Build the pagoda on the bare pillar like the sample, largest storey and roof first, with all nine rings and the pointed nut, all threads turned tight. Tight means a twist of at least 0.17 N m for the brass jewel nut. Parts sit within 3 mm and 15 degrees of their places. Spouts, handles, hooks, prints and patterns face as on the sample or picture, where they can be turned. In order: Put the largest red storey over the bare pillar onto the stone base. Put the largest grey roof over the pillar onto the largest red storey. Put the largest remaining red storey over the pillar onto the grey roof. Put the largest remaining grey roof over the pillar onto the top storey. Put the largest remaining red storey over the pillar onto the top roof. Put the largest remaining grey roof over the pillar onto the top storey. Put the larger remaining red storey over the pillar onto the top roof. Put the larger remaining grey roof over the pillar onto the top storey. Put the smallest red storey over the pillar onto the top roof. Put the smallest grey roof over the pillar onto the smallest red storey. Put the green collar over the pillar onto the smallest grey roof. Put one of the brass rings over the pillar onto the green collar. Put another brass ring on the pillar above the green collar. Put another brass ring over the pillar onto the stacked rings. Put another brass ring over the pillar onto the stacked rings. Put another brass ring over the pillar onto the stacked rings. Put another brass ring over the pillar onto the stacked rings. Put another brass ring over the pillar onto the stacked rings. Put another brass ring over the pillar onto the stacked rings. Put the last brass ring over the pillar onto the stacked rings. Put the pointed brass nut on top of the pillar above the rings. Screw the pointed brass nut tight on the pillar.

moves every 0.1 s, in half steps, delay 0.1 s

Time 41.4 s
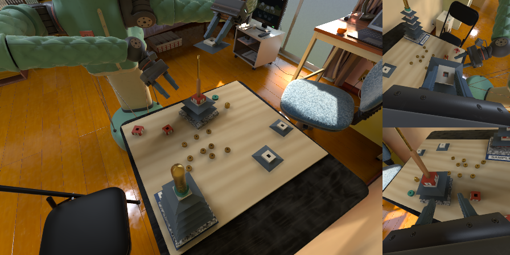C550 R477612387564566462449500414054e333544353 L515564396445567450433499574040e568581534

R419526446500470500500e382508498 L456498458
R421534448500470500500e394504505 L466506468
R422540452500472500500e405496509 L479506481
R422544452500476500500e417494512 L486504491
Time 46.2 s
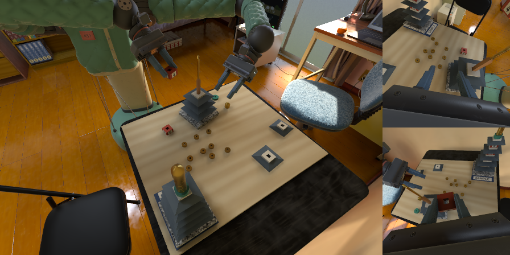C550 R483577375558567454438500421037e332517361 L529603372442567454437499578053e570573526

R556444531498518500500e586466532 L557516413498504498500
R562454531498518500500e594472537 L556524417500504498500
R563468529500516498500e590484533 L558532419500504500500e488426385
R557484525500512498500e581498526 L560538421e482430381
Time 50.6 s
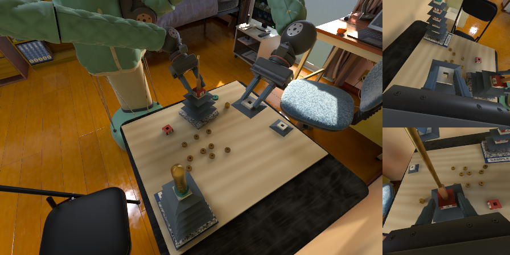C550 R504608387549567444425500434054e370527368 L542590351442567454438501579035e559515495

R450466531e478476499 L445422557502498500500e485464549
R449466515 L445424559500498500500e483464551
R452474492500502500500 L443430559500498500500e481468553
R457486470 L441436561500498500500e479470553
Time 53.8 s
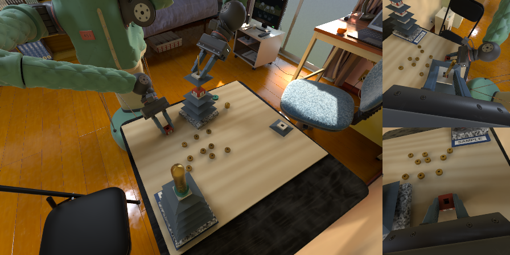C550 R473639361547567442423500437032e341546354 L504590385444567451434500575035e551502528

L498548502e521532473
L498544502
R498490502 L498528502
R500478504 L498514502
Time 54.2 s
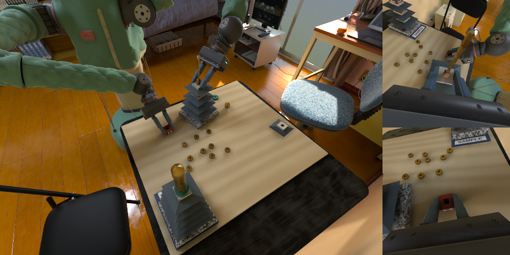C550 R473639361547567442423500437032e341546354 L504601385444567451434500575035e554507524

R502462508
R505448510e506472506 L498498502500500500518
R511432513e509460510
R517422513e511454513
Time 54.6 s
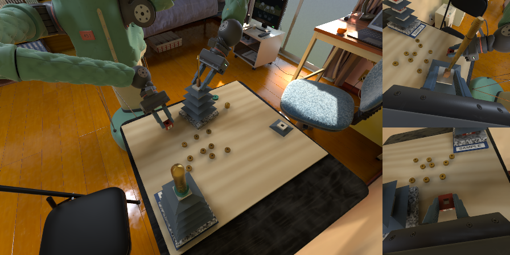C550 R474631363547567442423500437032e341542354 L504602385444567451434500575048e555508524

R519418515e513452515 L498496502
R519416517500498500500e511456515 L500494504
R519416517e509458514 L507492510
R521414517e513458517 L519488515
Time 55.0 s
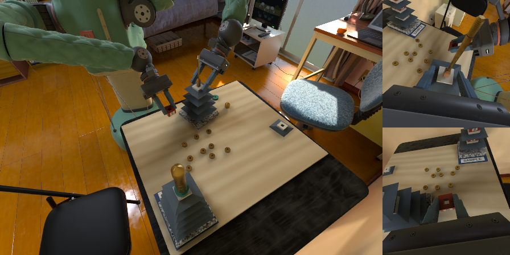C550 R479613366547567443423500436032e342530358 L504602385444567451434499575053e555508524

R521414519e515458519 L543482518
R521416521500498498500e515460519 L569478518500500500495
R523418521e515462519 L586480502500502500500
R523420521 L595486481
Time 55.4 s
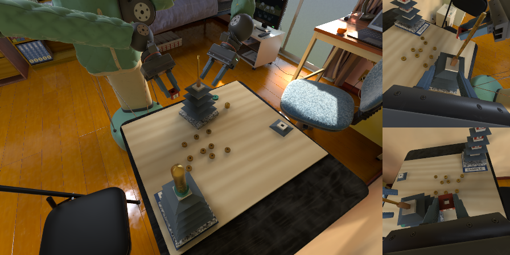C550 R484594370548567443424500435032e344517363 L518598388444567451434500575048e555511531

R523420521500498500500 L598498467500502498500e528548469
R525418523 L598508459500502498500e530554459
R527422527 L594516459e532562454
R533422530 L594524459498502500500e535572450
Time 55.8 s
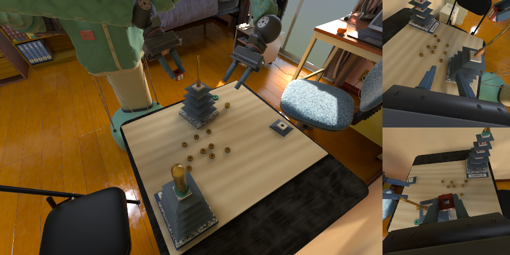C550 R489579374549567444424500435032e346511366 L537600381443567452435500576048e559517527

R538432532 L592530461498502500500e533574448
R542448534500498500500 L588536464500502500500e533586450
R539468528 L578534470e526578455
R535482522 L567532475e519556451
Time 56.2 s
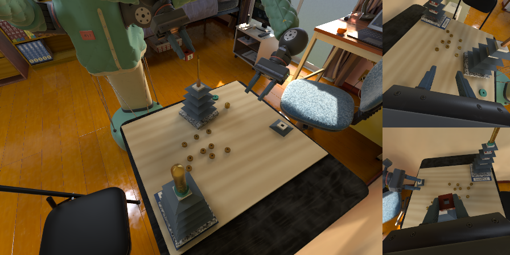C550 R498567381549567444425500434032e353504372 L557607372442567453437499578048e565531519

R529490518 L561530479498502498500e507516440
R521492513 L561532481e498484422
R515496511 L565538479e493474408
R510498509 L565542481500500500500e489476397
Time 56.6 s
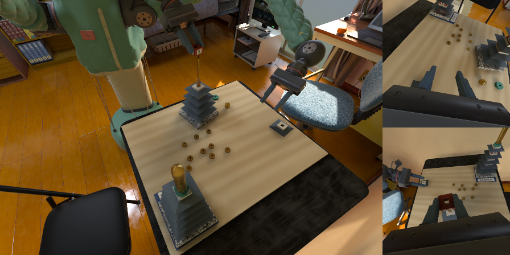C550 R505566384549567444425500434032e359503375 L572615367442567454438500578048e567535508

R508498506 L569546482500502500500e488486391
R504496504 L561542483e493510406
L547536488
L530520496
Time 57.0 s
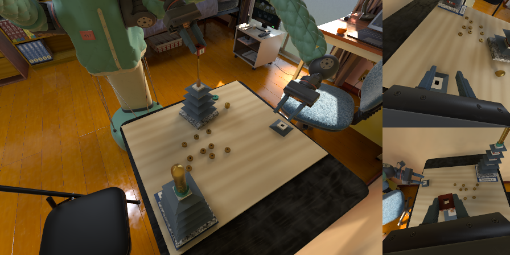C550 R507566385549567445425500434032e362503375 L586626363441567455439499579048e565531491

L516508499
L506500500
hold
hold
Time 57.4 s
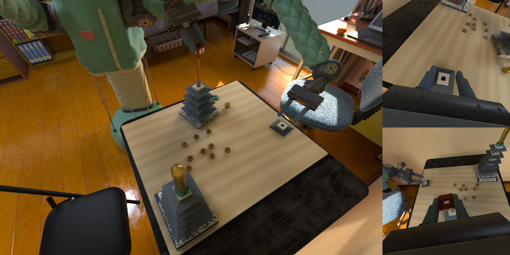C550 R506566385549567444425500434032e361503376 L590628362441567454439500579048e565534487

hold
hold
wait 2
L498492504
hold
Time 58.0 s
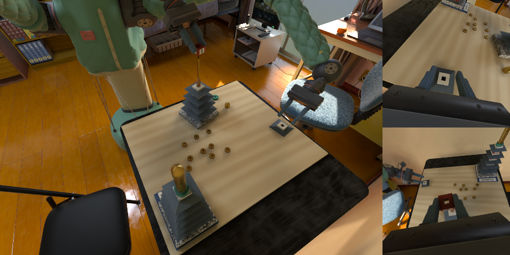C550 R506566385549567444425500434032e362503375 L590628362441567454439500579048e565534487

hold
hold
R498502500 L496508504
R498508500 L496522504
R498512500 L498532502
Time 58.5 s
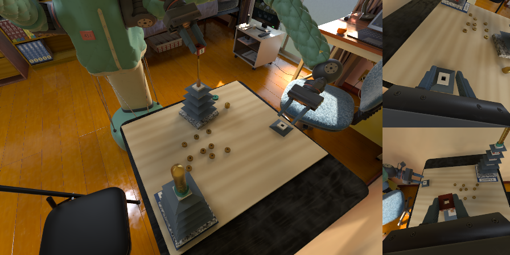C550 R506566385549567444425500434032e362504375 L590630362441567454439500579048e565536487

R498516502 L500534502
R498526502 L498526504
R498538502 L496512504500500500478
R496560502
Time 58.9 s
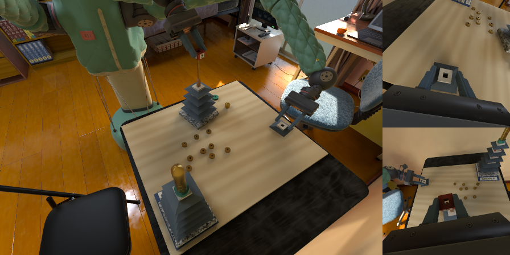C550 R507571385549567444425500434032e362506374 L590637362441567454439500579048e566538485

R496574502e529542489
R498576504
R500564504
R498552502
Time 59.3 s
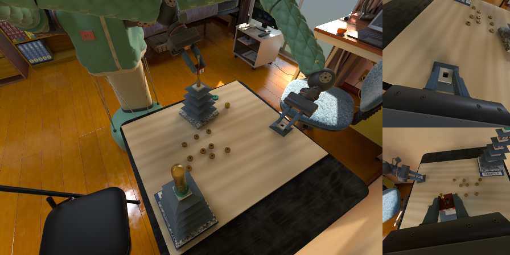C550 R507585385549567444425500434032e366512372 L590637362441567454439500579030e566539485

R496540502
R496536502e520526497
R498532502
R498522502 L490486503
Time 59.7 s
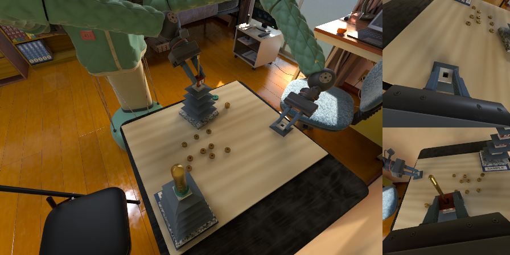C550 R506596385549567444425500434032e368518371 L590637362441567454439500579030e566539485

R498512502 L480474505
L462452508
R496498504498500500517 L447436511
L435422515500498498500e502484546
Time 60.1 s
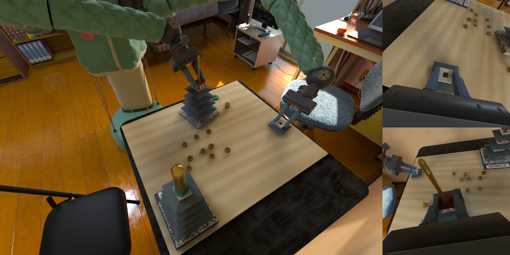C550 R507600385549567444425500434032e369519370 L584631363441567454438500579030e565534492

R498498502 L431418516e509512565
L427416518e514538573
R498496502 L429416518500500502500e515554567
R492494508 L429414518500498502500e515568563
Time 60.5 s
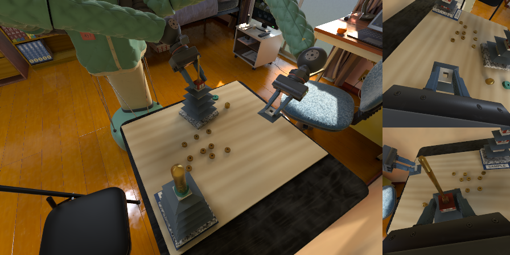C550 R507600385549567444425500434049e369520370 L571617365442567454438500578030e567536505

R483492519500498500500 L429416520e513582553
R466488530500494500500 L427412522e512594545
R450484535500492500486 L429416526e509586528
R443482523500492500500 L428418528500498500500e503560520
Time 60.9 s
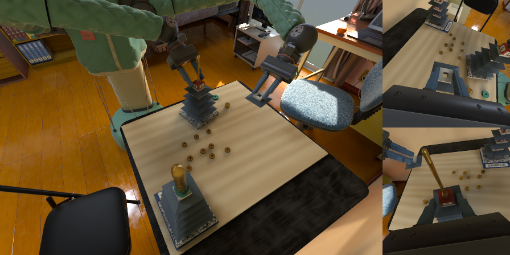C550 R503599388550567445426500432049e367518370 L557599368443567453437500577030e570555520

R444486503500490500500 L429418526e502544508
R447496475502490500500 L420410528
R454500452502488500500 L422414528500498500500
R466514430500486500500e439526471 L425422526
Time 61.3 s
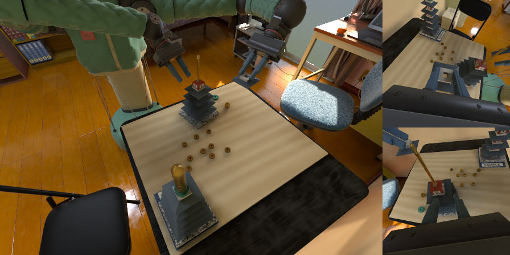C550 R492596389554567449431500427035e354516366 L542582373444567452436501577030e570570523

R480522415500484500500e449530475 L422424528
R493532412500484500500e461540476 L418432532500500502500
R500540414500484500500e471548476 L414442534500498502500
R508544418500484500500e485550479 L410460533e500502498
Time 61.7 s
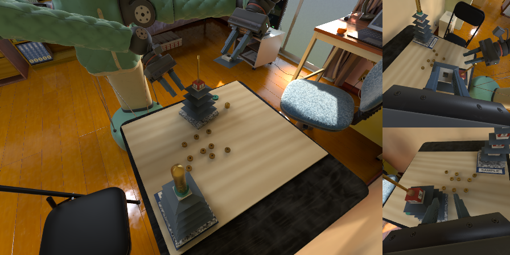C550 R487602372559567455440500420035e341521361 L526567379444567451435500576030e570571524

R512550423500484500500e497550482 L412480532e500502496
R516558427498484498500e505554482 L427496524500500500500e502502498
R517564433500484498500e511556485 L447506515
R513566445500486500500e515556487 L467506510
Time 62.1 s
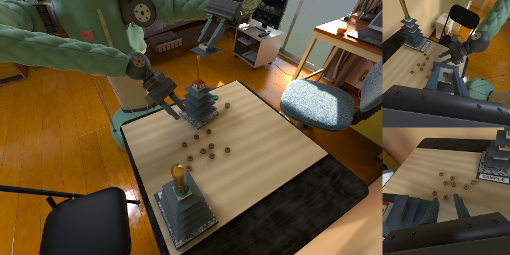C550 R490613355564567463450500414035e338530357 L508562384445567451434500575030e570573523

R506564456500486500500e515554489 L482504507
R499554472e510546491
R495534484498496498500e508532494
R492520494e506522496
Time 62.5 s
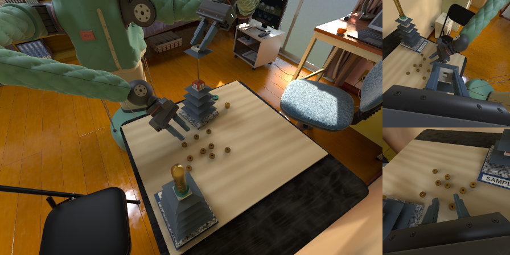C550 R492627345567567469458500409035e339540354 L504564385444567451434500575030e570574523

R494508498e510514499
R496500500500500500500e512506501
Re512506501
hold
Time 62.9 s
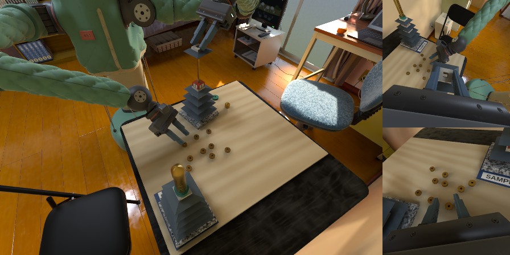C550 R492630343568567469459500409035e338542354 L504564385444567451434500575030e570574523

hold
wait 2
L496498504
hold
L498498502
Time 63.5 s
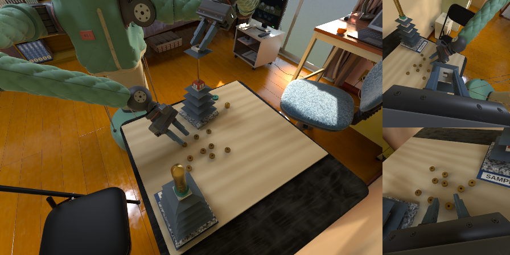C550 R492630343568567469459500409035e338543354 L504564385444567451434500575030e570574523

hold
hold
hold
L498502504
L498508504500498500500
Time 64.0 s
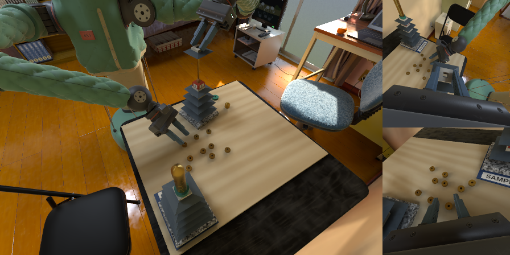C550 R492630343568567469459500409035e338543354 L504564385444567451434500575030e570574523

L498512502
L498516502
L498528504
L498542504
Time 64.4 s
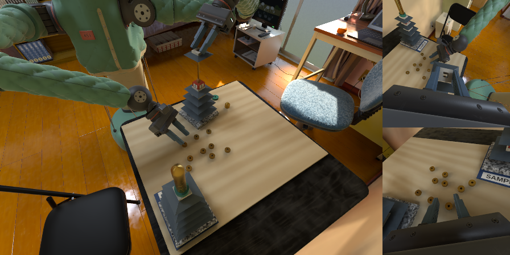C550 R492630343568567469459500409035e338543354 L504567385445567450433500574030e570578523

L498562502
L498578502
L496574504
L496562504
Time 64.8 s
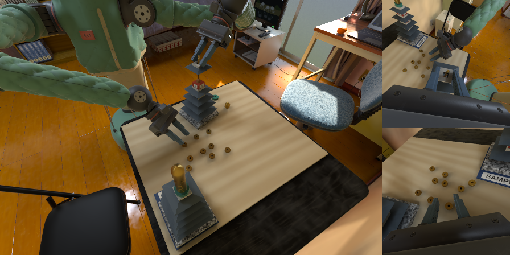C550 R492630343568567469459500409035e338543354 L504580385445567450433500574030e568593522

L498544504
L498534502
L498520502
L498510502
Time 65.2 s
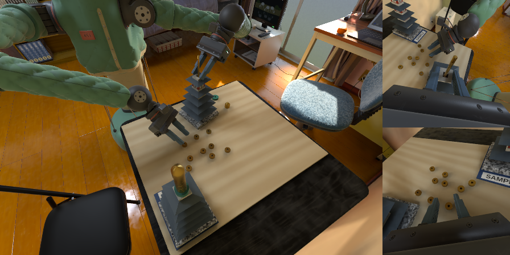C550 R491630343568567469459500409035e338543354 L504592385445567450433500574030e566603524

hold
L498498502500500500518
hold
hold
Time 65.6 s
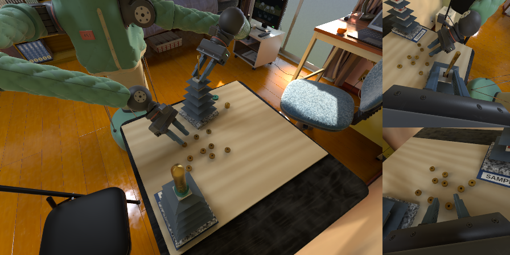C550 R491630343568567469459500409035e338543354 L504593385445567450433500574030e566604524

hold
hold
L498496504
hold
L505496510
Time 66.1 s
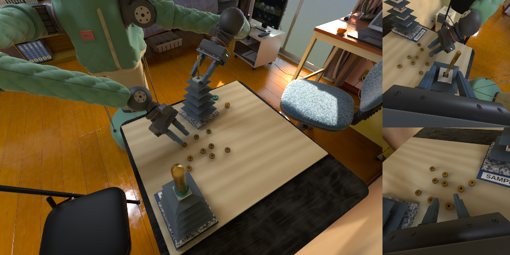C550 R492630343568567469459500409035e338543354 L504593385445567450433500574048e566604524

L515496519
L530496534500504500500
L546498544500508500497
L548514549500514500500
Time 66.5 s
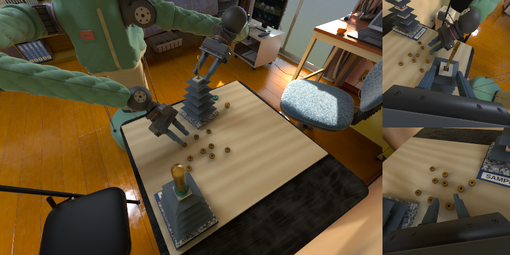C550 R492630343568567469459500409035e338543354 L508593389444567451434500575048e563611526

L544534548500520500500
R498498502 L538560546502526498500
L532576546502528498500e477544525
L524584543500530500500e475542525
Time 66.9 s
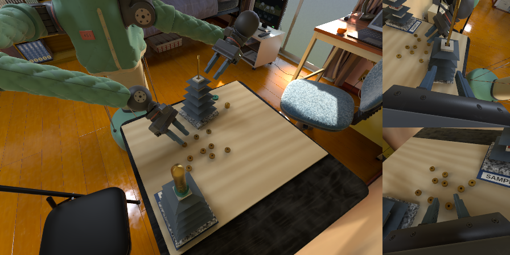C550 R492630343568567469459500409035e338543354 L518601399438567459445500583045e557625531

L520588543500530500500e475540523
L516586541500528498500e479530519
L512578537500526498500
L511558529502518500500
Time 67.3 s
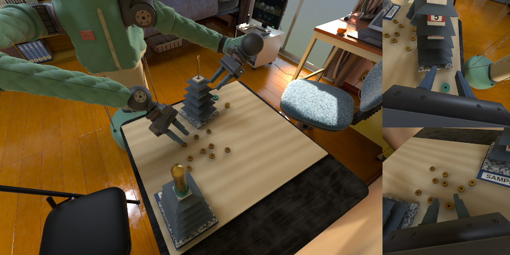C550 R492630343568567469459500409035e338543354 L523620408431567473464500593045e551634537

L507540522502512500500
L503520514
L502508508
L500502504
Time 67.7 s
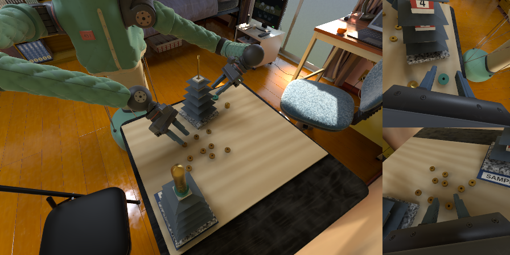C550 R492630343568567469459500409035e338543354 L525630412428567480473500596045e549637540

hold
hold
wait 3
L498494500
hold
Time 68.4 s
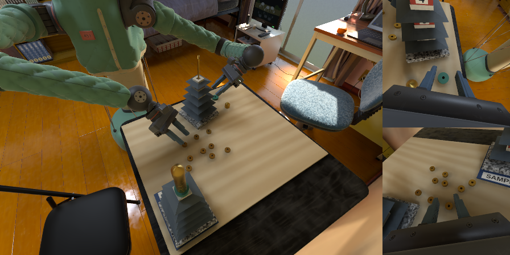C550 R492630343568567469459500409035e338543354 L525631413428567480473500596045e548637541

hold
hold
L498510502
L498524502
L498534502
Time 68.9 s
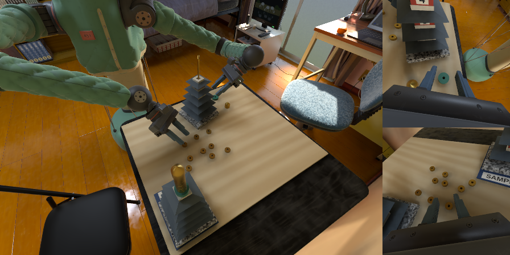C550 R492630343568567469459500409035e338543354 L525631412428567480473500596045e548638541

L498534502
L498526502
L498514502
L498504502
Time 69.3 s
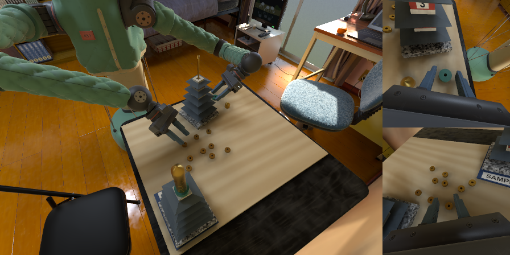C550 R492630343568567469459500409035e338543354 L525639412428567480473500596045e546640542

hold
L498496502500500500480
hold
hold
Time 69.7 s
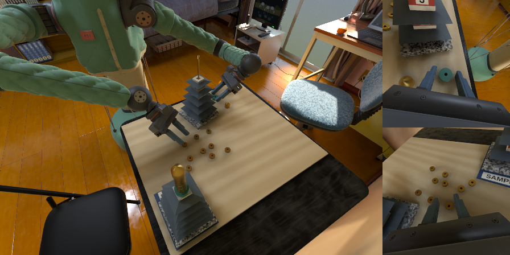C550 R492630343568567469459500409035e338543354 L525640412428567480473500596039e546641542

hold
hold
L498496502498500500495
hold
hold
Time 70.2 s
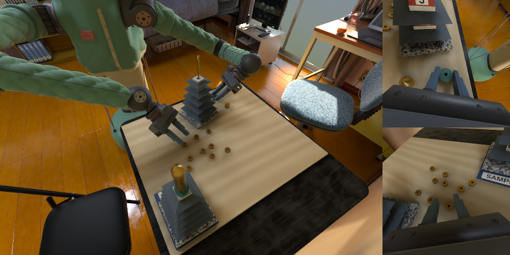C550 R492630343568567469459500409035e338543354 L525639412428567480473500596030e546641542

hold
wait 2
L496484502
L494468500
L488442495
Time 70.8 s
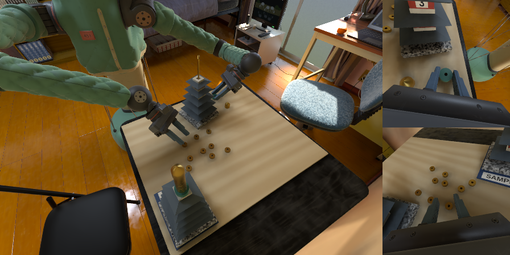C550 R492630343568567469459500409035e338543354 L525638412428567480473500596030e546641542

L483418487
L479402479
L477392475500500500500
L477392473
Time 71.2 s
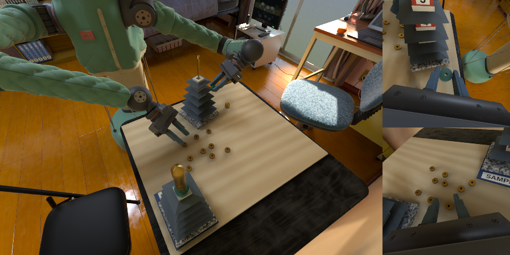C550 R492630343568567469459500409035e338543354 L522620409428567480473500596030e551634537

L479390471e546420454
L483390471
L484390469
L482394467
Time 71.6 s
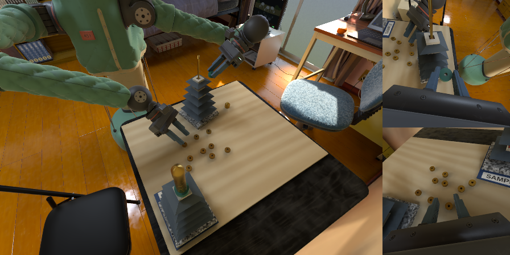C550 R492630343568567469459500409035e338543354 L518598402429567480473500596030e561618527

L484400467
L487428475e525396481
L491456486
L492474492
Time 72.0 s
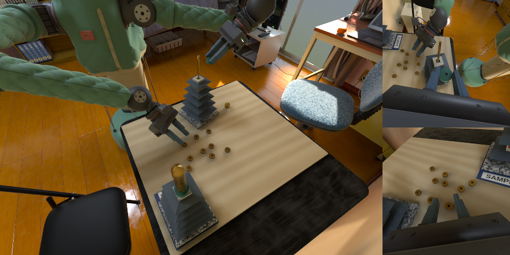C550 R492630343568567469459500409035e338543354 L515580396429567480473500596030e568595521

L492478492
L490476491
L490474493
L492474496e505388514
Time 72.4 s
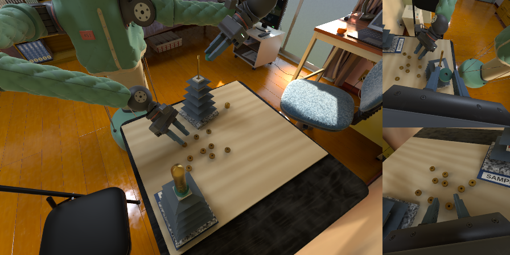C550 R492630343568567469459500409035e338543354 L514576393428567480473500596030e570585521

L494474496e499336528
L491468488e489306519
L487460483
L483470483
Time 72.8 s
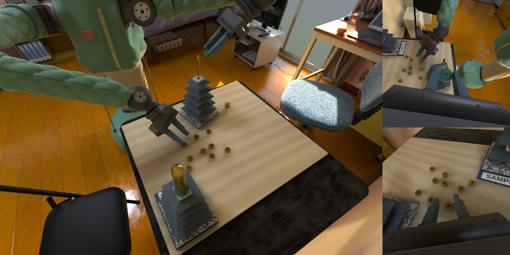C550 R492630343568567469459500409035e338543354 L513570390428567480473500596030e569557525

L489482489
L496490496
hold
hold
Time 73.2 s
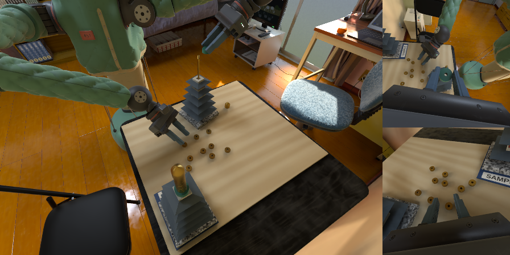C550 R492631343568567469459500409035e338543354 L511567387428567480473500596030e568543523

hold
hold
L498498504
hold
hold
